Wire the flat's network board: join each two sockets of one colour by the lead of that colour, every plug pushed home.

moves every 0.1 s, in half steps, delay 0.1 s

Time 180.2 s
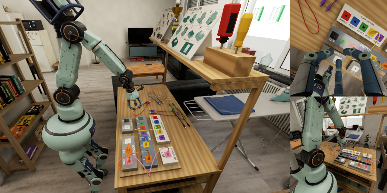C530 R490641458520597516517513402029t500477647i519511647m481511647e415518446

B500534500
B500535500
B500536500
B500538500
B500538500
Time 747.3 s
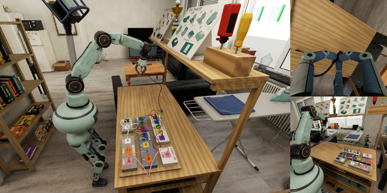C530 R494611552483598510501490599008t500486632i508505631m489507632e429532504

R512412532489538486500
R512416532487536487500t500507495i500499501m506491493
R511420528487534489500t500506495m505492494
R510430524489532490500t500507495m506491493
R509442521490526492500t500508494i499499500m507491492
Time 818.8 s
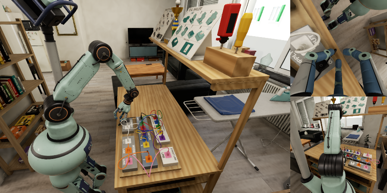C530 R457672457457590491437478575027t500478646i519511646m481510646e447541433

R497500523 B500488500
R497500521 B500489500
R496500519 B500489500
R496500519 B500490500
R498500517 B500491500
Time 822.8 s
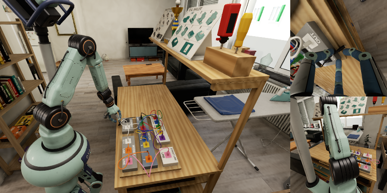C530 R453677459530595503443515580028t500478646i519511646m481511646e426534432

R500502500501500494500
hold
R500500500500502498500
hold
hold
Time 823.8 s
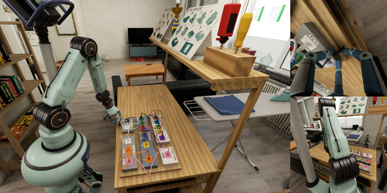C530 R453681459534594503446517582030t500477646i520512646m480511646e427537437

R501518504
R500510502
hold
hold
R500500500
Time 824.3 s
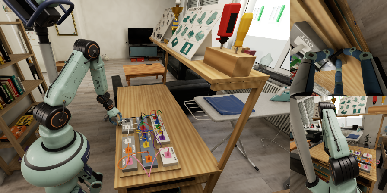C530 R454684460534594503446517582030t500477646i521512646m480511646e428539439

R500504500
R500508500
R502508500
R502508500
R500508500m498500500
R500506500m498500501
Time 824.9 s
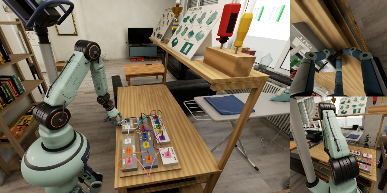C530 R454686460534594503446517582030t500477646i521512646m481512646e429541440

R500506500
R500500500
hold
hold
hold
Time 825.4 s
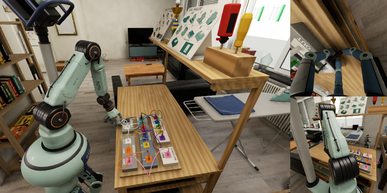C530 R454686460534594503446517582031t500477646i521512646m479512647e429541440

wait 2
R504500499500498500500
R504500499500496500500
R506500501500496500500
R506500501500496500500t500505500i496498500m504497500
hold
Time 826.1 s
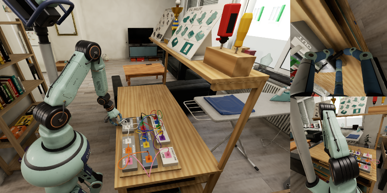C530 R454686460534594504443517581029t500478646i520511646m482512647e429541440

R504502501
R506502499t500501499i498499499m503497498
R506502499t500504498i494497497m506495497
hold
Ri495497498m503496498
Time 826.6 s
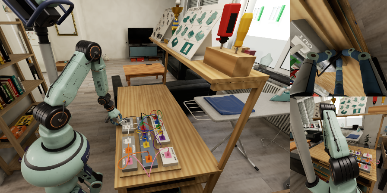C530 R455686460534594504443517580016t500484645i515509645m489508644e430541440

Rt500502500m502497499
Ri496498499
hold
Rt500503499i494497498m503497499
R500496500
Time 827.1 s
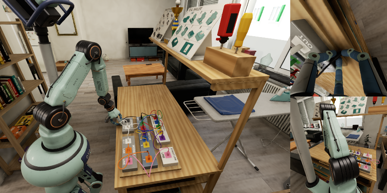C530 R455686460534594504443517581013t500485645i514508645m490507644e430541440

R498494500t500502499i496498498m502498499
R498490499t500499500i501500500m499500500
R496486499i502501501
R496480499i503502501m499500500
R496474499t500501500i500500501m500499500
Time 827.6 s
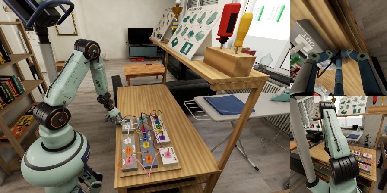C530 R454682460534594504443517581015t500484645i514508645m488508645e428538437

R498470499i499499500m501498500
R498466500t500502500i497498500
R500468500t500503499i495497498m504497498
R502474500t500505498i493496497m506497497
Rt500506498i493496497m507496497
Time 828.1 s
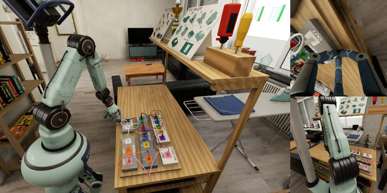C530 R454674460534594504443517581004t500489644i509505643m493504643e424532431

Rt500497502i504502503m496503503
R500500500t500497502i503502502m496502503
Rt500497502i504503503m495503503
Rt500501500i499500500m501500500
R500502500t500499500i500501500m499500500
R500504502t500495500i504502500m495503500
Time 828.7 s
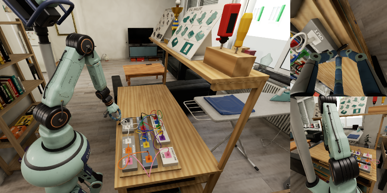C530 R454674460534594504443517581009t500487646i511507646m490506646e424532431

R499506502500502500500t500491501i508505501m491505501
R497506503t500491501i509505501m491505501
R497510503500502500500
R497512503500502500500
R497512503500504500500
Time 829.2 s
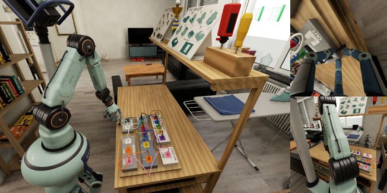C530 R454676460534594503445517581030t500477647i520512647m481511646e425534433

R497512503
R499510502
R499508502500502500500
hold
hold
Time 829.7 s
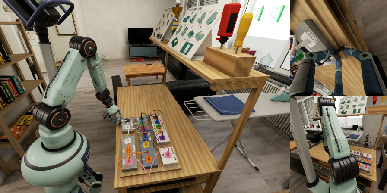C530 R453679461534594503447517583031t500476647i521512647m480511647e425535436

R500504500
R502510500500500502500
R502516500
R502520500
R500520502
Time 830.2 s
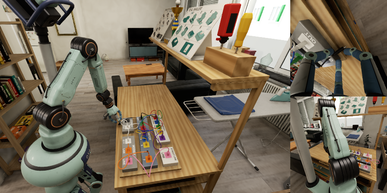C530 R453682461534594503447517583031t500476647i521512647m480511647e427538438

R500518502
R500514500
R502510500
R502508501
R504506501
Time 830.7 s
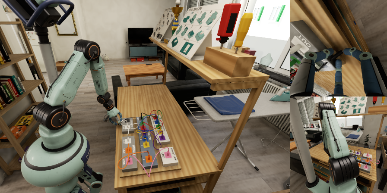C530 R454685461534594503446517583031t500476647i521512647m480512646e428541440

R504504501m499500500
R504502501t500507500i495497500m504497500
R504500501t500512500i490494500m509494500
R504500499t500509500i492495500m506495501
R504500499t500503498i495497497m504497498
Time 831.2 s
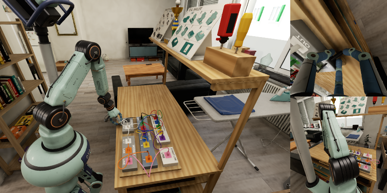C530 R455686461534594503446517583017t500485647i516509647m486509647e429541440

R504500499t500501497i495497496m504497496
Rt500502497m504497496
Rt500508498i493496498m507495497
Rt500508498m507495498
Rt500508498
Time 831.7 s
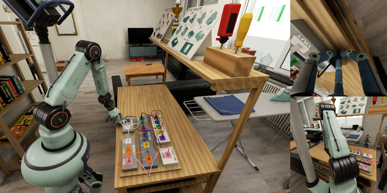C530 R455686461534594503446517583011t500487646i512507645m489507645e429541440

Rt500508496i493495496m508492495
Rt500509496i491495495m509491494
Ri491494495m510490494
R500500500m509491494
R498500500t500508496i493495496m508491495
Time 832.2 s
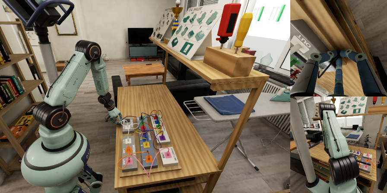C530 R455685461533594503446517583009t500487646i511506645m489507646e429541440

R496498499t500507497i495497497m506492496
R494496499t500505497i497498498m504493497
R494496499i498498499
R494494499t500506497
R496492499t500507497m504494497
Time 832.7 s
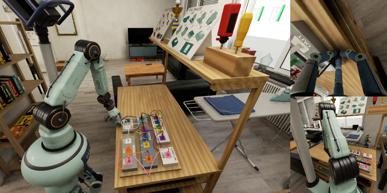C530 R454685461534594503447517583010t500486646i511506645m489506646e428540439

R496490499
R496486499
R498484500
R500482500500498500500
R502478500i499499500m504493497
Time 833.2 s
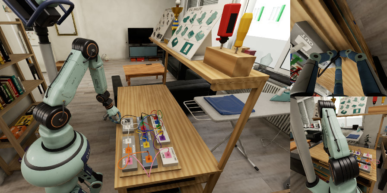C530 R453681461534594503446517583010t500486646i511506645m488507646e426537437

R504476499
R506474501
R511472502500498498500
R515470503
R519474502
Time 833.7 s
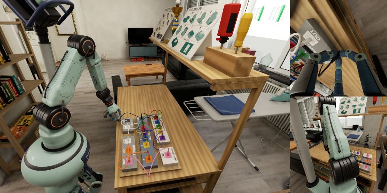C530 R455674461534594503445517582010t500486646i511506646m488507646e424532431

R525478502
R530484505500498500500
R532488505
R532494505
R528498504
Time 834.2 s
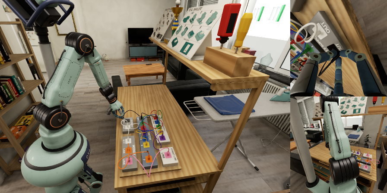C530 R463669462534594504444517581010t500486646i511506646m488507646e426530427

R523500503
R521500503500498500500
R515500505
R511502502
R506502501
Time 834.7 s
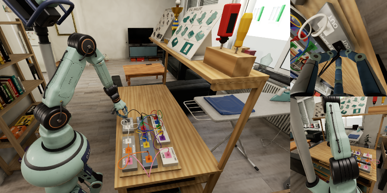C530 R468669463534594504443517581010t500486646i511506646m488507646e428531427

hold
hold
hold
R501502498501500494500
R503506495504502489500
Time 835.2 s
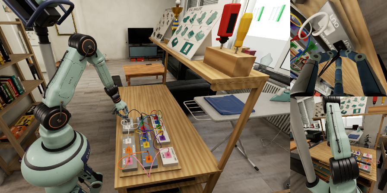C530 R469670463536593504444518581010t500486646i511506646m488507646e428532427

R503510495507502486500
R503512495509502484500
R503514495509502484500
R503512497509500484500
R504508499507500488500
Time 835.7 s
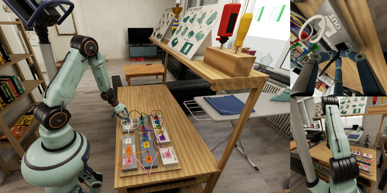C530 R470673462548587510448520583010t500486646i511506646m488507646e429534431

R502506500
R500504498501500498500t499508496i500498499m505494496
hold
hold
hold
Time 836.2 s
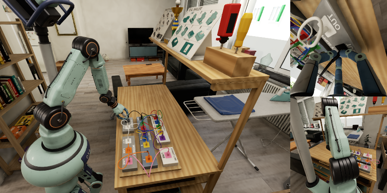C530 R470674462551585512448519583010t500487646i511505645m489507645e430535432

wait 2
R500502502502502501500
R500504502
R502504501500500500500
R502502501
R503502503
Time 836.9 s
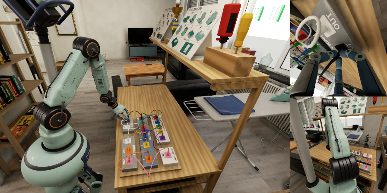C530 R470674462550585512448519584010t500487646i511505645m489507645e430536433

R503504503
R502504501i499500500m505493497
R502502501
R502504501
hold
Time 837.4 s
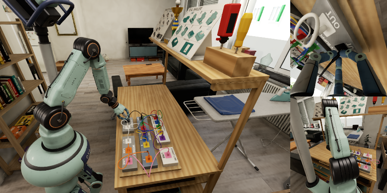C530 R471675463550586512448519584010t500487646i511506645m489507646e431537433

R500498500i499499500m506492496
hold
R500500502
hold
hold
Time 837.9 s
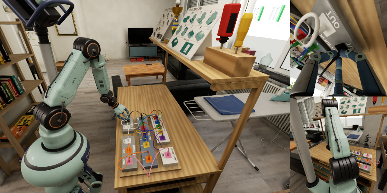C530 R471675463550586512449519584010t500487646i511505646m489507646e431537433

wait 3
R502502501500500502500
R500502500497500505500
R498500500494498510500
R498500500493498512500t499509496i498499499m507491495
R498500500493500514500
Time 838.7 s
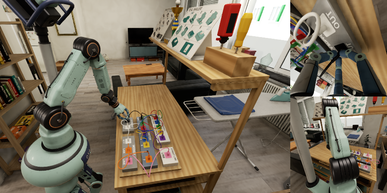C530 R471675463546588510447519583010t500487646i511505646m489507646e431536432

R496500501493500514500t499509496i498499499
R496502501493498512500t500508497i493497496m508492495
R498502500494498510500
R498502500496500507500
R498502499497500505500t499509496i499500500m508492495
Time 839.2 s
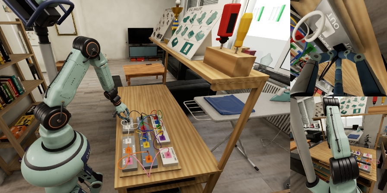C530 R470675463537593505444518581006t500486646i506503643m488506646e431535430

hold
hold
Rt499508496i501499500
R498502500
hold
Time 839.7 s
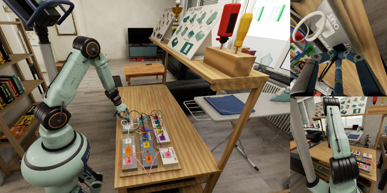C530 R470675463536593504444518581006t500487646i506503643m488506646e431535430

R496502499
Ri497499498
R496502499
R493504497
Rt499508496i501501501
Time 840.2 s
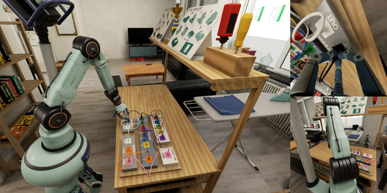C530 R469675463536593504444518581005t500487646i505502642m488506646e431535430

R496502499
hold
Ri498499499m508493495
hold
hold
Rt499511495m510490494
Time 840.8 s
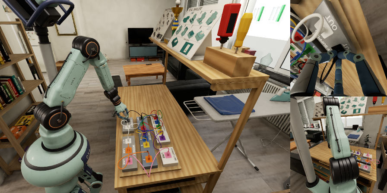C530 R469675463536593504444518581005t500487646i505503642m488506646e431535430

Rt499515492i492496495m515487490
Rt499515492i491495494m515487489
Rt499515492
Rt499515492i493496495m515486489
hold
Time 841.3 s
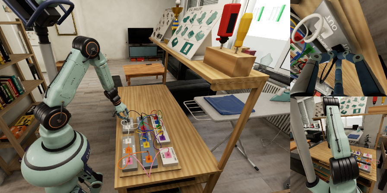C530 R469675462536593504444518581003t500487646i503502642m489506646e431535430

hold
R498502499
hold
hold
hold
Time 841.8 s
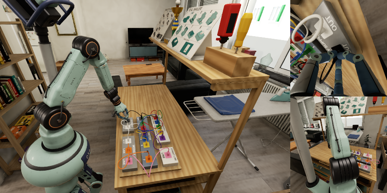C530 R468675462536593504444518581003t500487646i503502641m488506646e431535430

R498502499t499515492i494495496
R497502497
hold
hold
R500500498
hold
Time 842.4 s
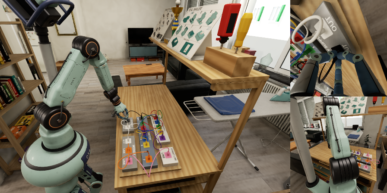C530 R468675462536593504444518581003t500487646i503501642m488506646e431535430

R498502499
R498502499t499515491m516487489
hold
Rt499515491i495495495
Rt499515491
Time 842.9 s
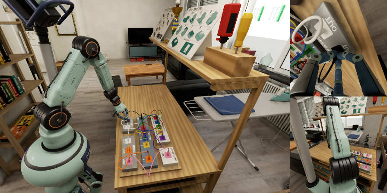C530 R468675462536593504444518581003t500487646i503501642m488506646e431535430

R500504498t499521487i488491489m523483482
R500506500t499522486i486491488m525483480
R502506500t499522486m525482480
R502506500t499522486
R502508500t499522486
R502508501t499522486
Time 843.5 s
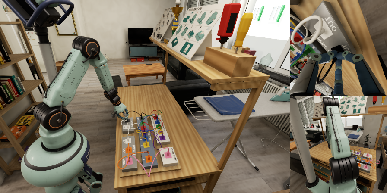C530 R468675462536593504444518581002t500488645i502501640m489506645e431535431

Rt499522486i488491490
Rt499522486
R502508500t499522486
Rt499522487
Rt498522487i489492491
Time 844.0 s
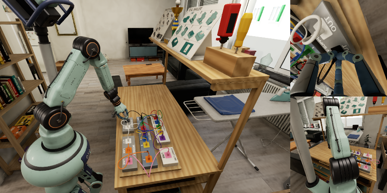C530 R468676462536593504444518581001t500489645i502500640m489506645e431536431

Rt498522486
Rt498522486
Rt498522487m524481480
Rt498522487i490492492
R502508501t498524485i487491490m526480477
R502510501t498524484i487491489m527480476
R502512501t498524484
R502512501t498524484
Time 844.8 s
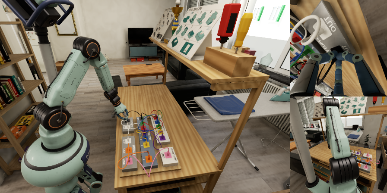C530 R468676462536593504444518581000t500489645i501500640m490506645e431536431

R502512501t498523485
Rt498523485m527479476
R504512499t499523485i484490486m527479475
R504512499t499521487
R502512500m527483478
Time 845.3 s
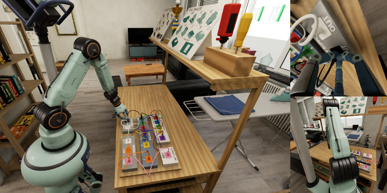C530 R468677463536593504444518581000t500491644i500501639m492507644e432537432

R504510499
R504510499
Rm524483479
Rt500497503i508505507m496499503
Rt500502499i500500501m505494497
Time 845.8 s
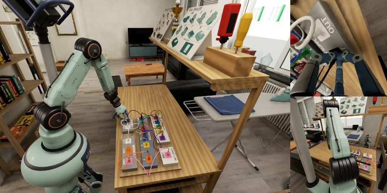C530 R468678462535593504444518581000t500490644i502501640m493507644e432537433

Rt500513492i488493492m517487487
R502500500t500504498i500501501m504495498
R500494500500500502500t500511495i492496496m512490492
R502490500499500504500t500509496i493497497m510491493
R502486500498500509500t500503498i501502500m503495497
